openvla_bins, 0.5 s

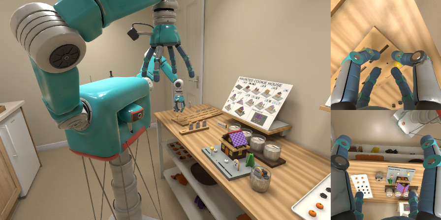R 4 -105 494, 5 94 33, 35 -33 88, 126, tips 0 -73 123, 72 0 123, 0 72 123, -72 0 123. L 114 2 1383, 6 94 33, -87 21 -45, 29, tips 0 21 123, 21 0 123, 0 -21 123, -21 0 123. Base. Camera 598, -5 -94 -33

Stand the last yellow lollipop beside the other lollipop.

128 128 128 128 128 128 255 128 128 128 128 128 128 128 128 128 128 128 128 118 151 179 127 124 126 59 128 128 128 128 128 128 128 128 128 128 128 128 128 128 128
